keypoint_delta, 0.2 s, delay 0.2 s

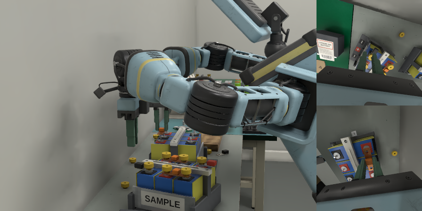R 6 357 1490, 0 100 0, -98 0 20, 20. L -74 308 1136, 0 100 0, 19 0 98, 16. Base. Camera 511, 0 18 98, 100 2 0

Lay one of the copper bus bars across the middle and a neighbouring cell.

R501512498482500507520500499 L500500500 B500500500
